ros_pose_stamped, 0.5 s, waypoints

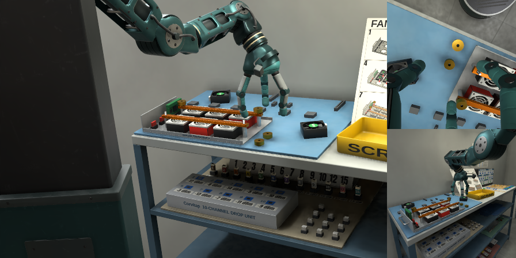R 425 -368 977, -1 0 -100, 59 81 0, 93, tips 0 -56 157, 47 27 157, -47 27 157. Base. Camera -955 -338 1444, 93 11 -35, 8 -99 -11
pose: {position: {x: 0.4252, y: -0.3684, z: 0.9769}, orientation: {x: -0.309, y: -0.951, z: 0.000, w: 0.003}}
gripper: {position: 0.0929}
thumb: {thumb_x: 0.0000, thumb_y: -0.0561, thumb_z: 0.1569}
index: {index_x: 0.0471, index_y: 0.0272, index_z: 0.1572}
middle: {middle_x: -0.0466, middle_y: 0.0269, middle_z: 0.1570}
base: {forward: 0.0000, left: 0.0000, turn_left: 0.000}

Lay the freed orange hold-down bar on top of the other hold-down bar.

pose: {position: {x: 0.4725, y: -0.2644, z: 0.9769}, orientation: {x: -0.101, y: -0.995, z: 0.002, w: 0.003}}
gripper: {position: 0.0795}
thumb: {thumb_x: 0.0000, thumb_y: -0.0412, thumb_z: 0.1473}
index: {index_x: 0.0433, index_y: 0.0248, index_z: 0.1525}
middle: {middle_x: -0.0418, middle_y: 0.0245, middle_z: 0.1523}
